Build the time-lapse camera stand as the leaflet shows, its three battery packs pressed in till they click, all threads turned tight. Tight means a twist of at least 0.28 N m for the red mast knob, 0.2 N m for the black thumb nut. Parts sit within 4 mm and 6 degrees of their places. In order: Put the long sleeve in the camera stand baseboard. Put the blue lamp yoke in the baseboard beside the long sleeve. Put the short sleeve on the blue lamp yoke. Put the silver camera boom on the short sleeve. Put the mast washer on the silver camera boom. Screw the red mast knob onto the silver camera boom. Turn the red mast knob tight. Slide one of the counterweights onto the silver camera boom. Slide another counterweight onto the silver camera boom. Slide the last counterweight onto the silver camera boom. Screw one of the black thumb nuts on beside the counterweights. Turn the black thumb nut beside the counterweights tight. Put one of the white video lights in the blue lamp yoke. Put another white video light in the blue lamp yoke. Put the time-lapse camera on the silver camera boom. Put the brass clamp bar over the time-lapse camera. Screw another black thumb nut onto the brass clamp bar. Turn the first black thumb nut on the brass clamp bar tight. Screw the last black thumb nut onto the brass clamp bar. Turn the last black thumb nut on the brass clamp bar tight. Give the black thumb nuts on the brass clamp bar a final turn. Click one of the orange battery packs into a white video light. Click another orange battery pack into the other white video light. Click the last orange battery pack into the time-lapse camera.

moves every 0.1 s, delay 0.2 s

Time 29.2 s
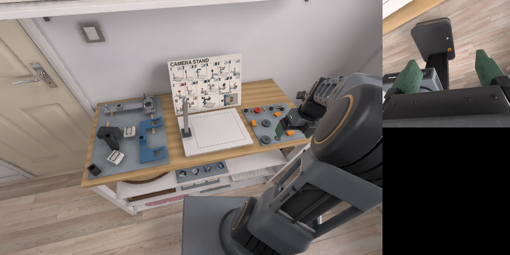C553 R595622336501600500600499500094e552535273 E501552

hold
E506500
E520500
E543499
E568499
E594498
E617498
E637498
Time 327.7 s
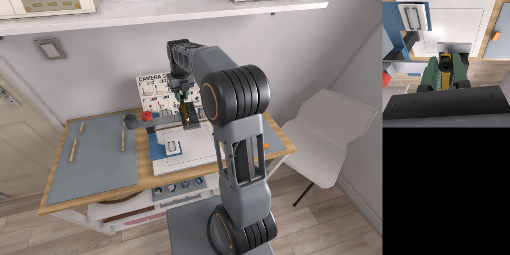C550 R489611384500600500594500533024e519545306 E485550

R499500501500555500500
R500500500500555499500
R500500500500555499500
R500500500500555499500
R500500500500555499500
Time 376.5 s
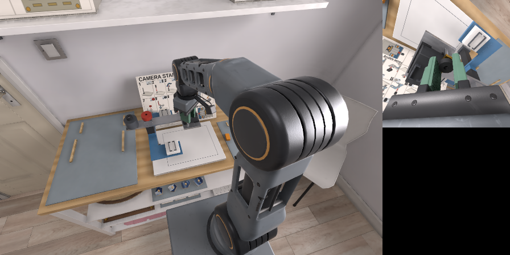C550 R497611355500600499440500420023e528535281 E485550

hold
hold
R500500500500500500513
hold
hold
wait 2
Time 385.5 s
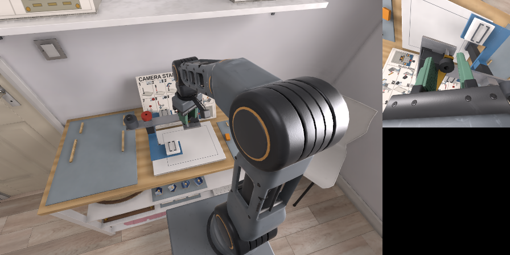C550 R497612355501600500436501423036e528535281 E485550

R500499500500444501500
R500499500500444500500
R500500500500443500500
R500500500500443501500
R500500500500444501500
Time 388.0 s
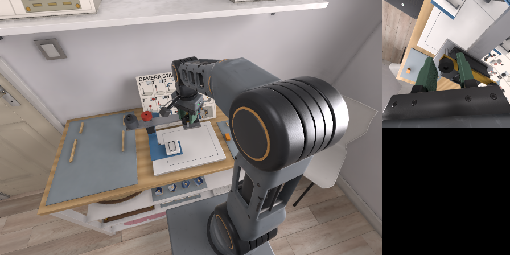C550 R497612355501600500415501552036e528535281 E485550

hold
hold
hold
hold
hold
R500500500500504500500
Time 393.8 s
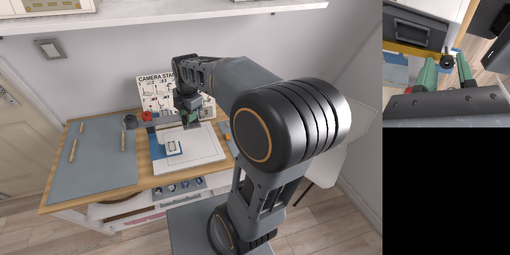C550 R497608355501600500567500426036e528535280 E485550

R497494513500469501500
R496498514499464501500
R496500515500463500500
R496500515500462500500
R496500515500462500500
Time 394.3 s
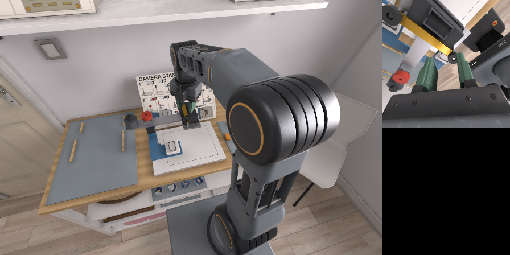C550 R495602361500600500593500464036e527536284 E485550

R496501515500462501500
R496501515500462501500
R496501515500462500500
R496502515500462500500
R496502514500462501500
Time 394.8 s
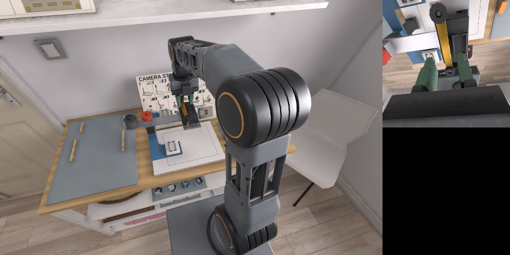C550 R493603369500600500594500534036e524538291 E485550

R497503514500462501500
R497503514500462500500
R496503515500462500500
R496503515500462501500
R497503514500463501500
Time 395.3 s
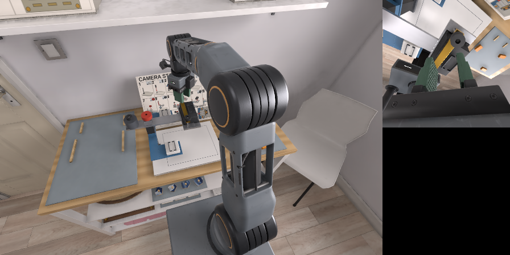C550 R491604377501600499548500588036e521541299 E485550

R497503513501465501500
R497502511501471500500
R498502508500480500500
R498501505500488500500
hold
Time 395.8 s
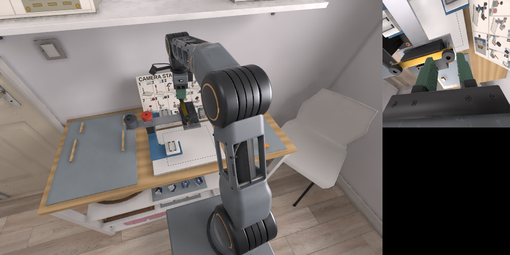C550 R489606384501600500485500599036e519545305 E485550

hold
hold
R501503499
R502506498
R502509498500500501500
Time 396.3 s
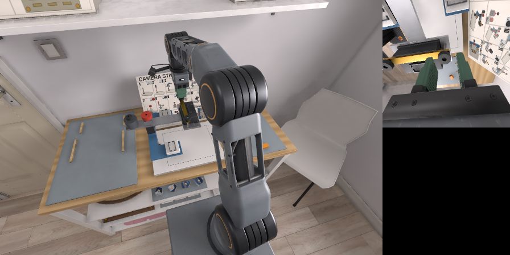C550 R489606385501600500475500597036e518546307 E485550

R502511498
R501510499
R500506499
R500503500
hold
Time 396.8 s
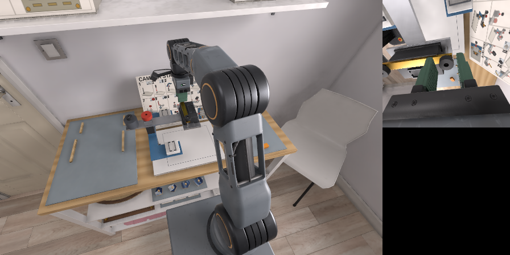C550 R490611384500600500475500597036e519545306 E485550

hold
hold
R500500500500500500480
hold
hold
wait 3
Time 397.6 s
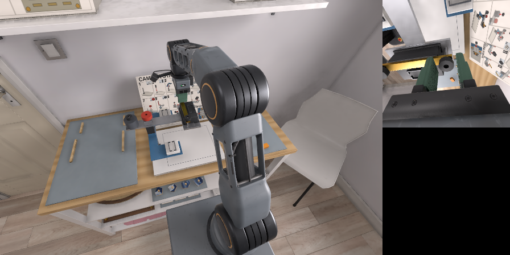C550 R490611384500600500475500597030e519545306 E485550

R500499500500513500500
R500500500500536500500
R500500500500553500500
R500500500500558499500
R500500500500558499500
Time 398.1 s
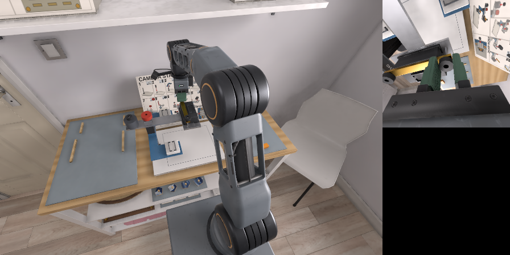C550 R490611384500600500499500600024e519545306 E485550

R500500500500558499500
R500500500500545500500
R500500501500522500500
R500500501500506500500
hold
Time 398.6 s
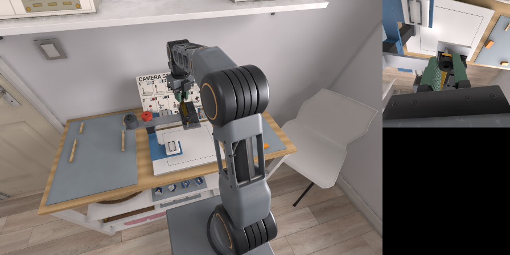C550 R489611384500600500584500554024e519545306 E485550

hold
R501500500500524500500
R501500500500545500500
R501500500500533499500
R501500501500512500500
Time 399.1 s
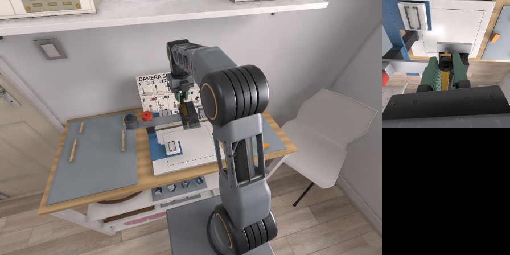C550 R489611384500600500593500537024e519545306 E485550

hold
hold
R501500501500524500500
R501500501500545499500
R501500501500534499500
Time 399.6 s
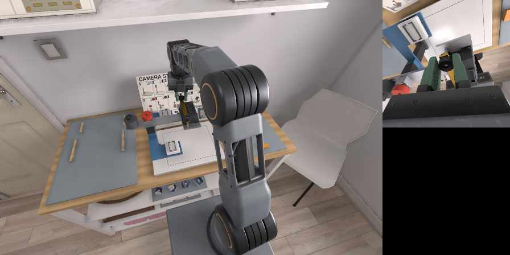C550 R489611384499600500600501508024e519545306 E485550

hold
R501499501500503500500
R501499501500501500500
R501500501500503500500
R501500501500519500500
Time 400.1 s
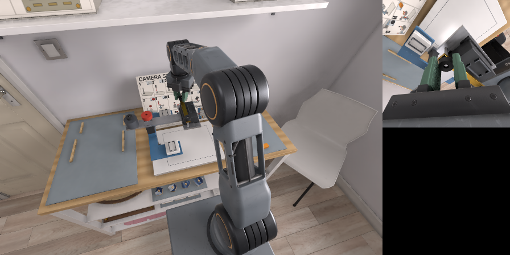C550 R489611384500600500594500465024e519545306 E485550

R501500500500533499500
R501500500500525499500
hold
R500500500500502500500
R500500500500500500490
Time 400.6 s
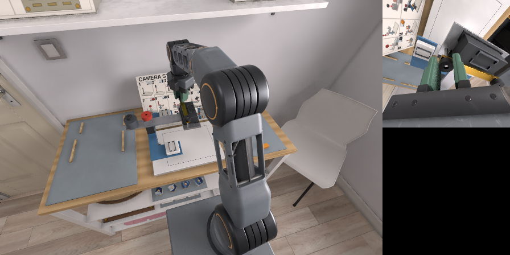C550 R489611384500600500578500437024e519545306 E485550

R500500500500504500500
R500500500500524500500
R500500500500542500500
R500500500500532500500
hold
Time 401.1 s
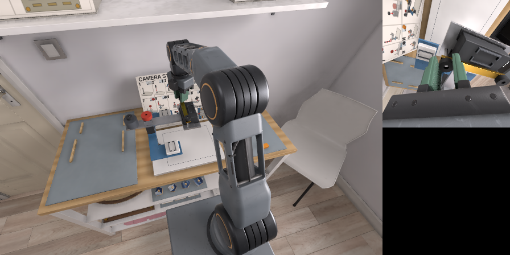C550 R489611384500600500566500425023e519545306 E485550

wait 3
R500500500500501500500
hold
hold
R500500500500515500500
R500500500500527500500
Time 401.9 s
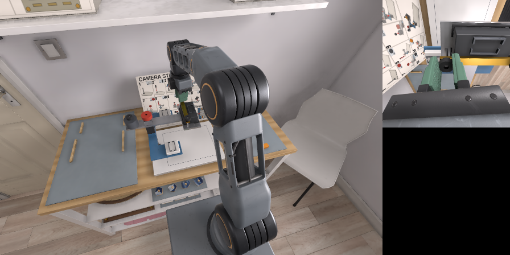C550 R490611384500600500543500410022e519545306 E485550

R500500501500521500500
hold
hold
R500500500500501500513
hold
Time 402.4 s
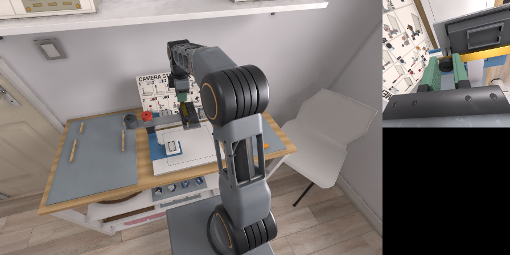C550 R490611384500600500519500402023e519545306 E485550

hold
hold
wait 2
R500499500
R500495500
R500489500
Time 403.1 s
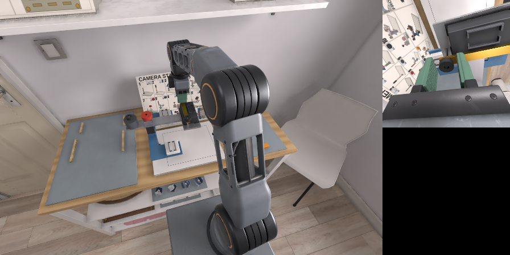C550 R490611384500600500518500402036e519545306 E485550

R501483497500497500500
R502480493500492500500
R503484485500483500500
R505490477500475500500
R507495471500469500500
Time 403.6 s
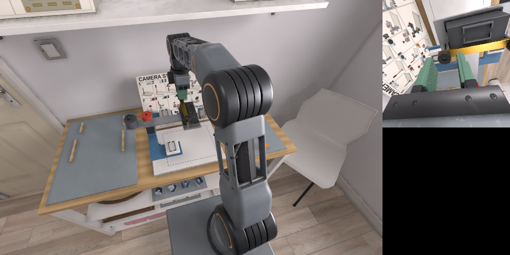C550 R490605383500600500523500403036e520544304 E485550

R508499468500465500500
R508502467500464500500
R508503468500464500500
R508506470499466500500
R507508474499469500500
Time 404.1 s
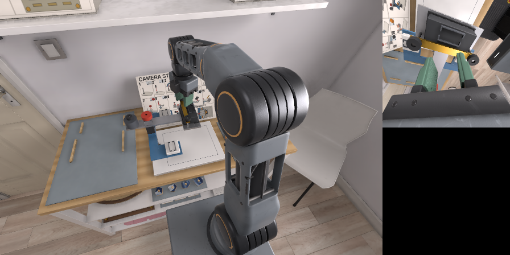C550 R494603368500600501573500432036e524537290 E485550

R504508481500477500500
R502505488500485501500
R501502494499493500500
hold
R500500500500500500500
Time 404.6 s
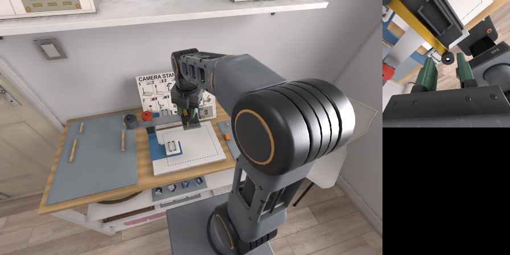C550 R496606355499600501597501475036e528535279 E485550

hold
R501501500
R501503500
R500506500
R500509500
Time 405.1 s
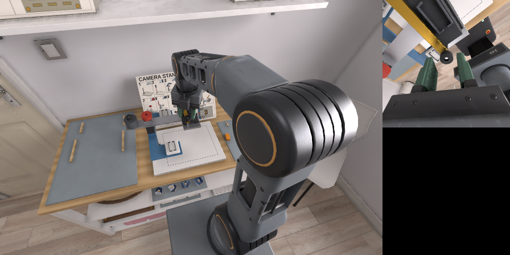C550 R497606355500600500597500477036e528535279 E485550

R500511499
R500510499
R500506500
R500503500
hold
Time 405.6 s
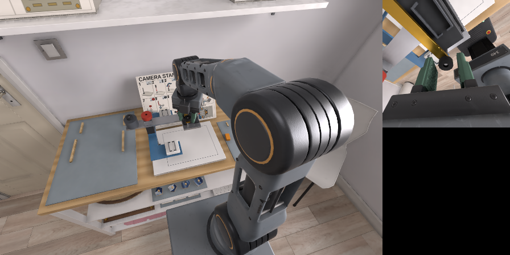C550 R497611355500600500597500476036e528535280 E485550

hold
hold
R500500500500500500479
hold
hold
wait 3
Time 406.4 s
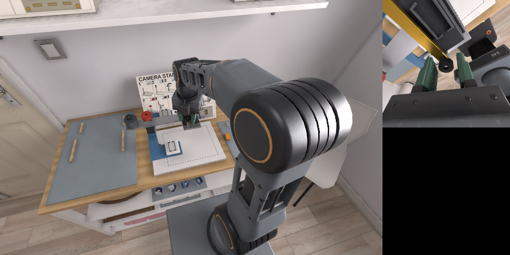C550 R497612355500600500597500476031e528535280 E485550

hold
hold
R500500500500510500500
R500500500500529500500
R501500500500532500500
R501500500500517500500
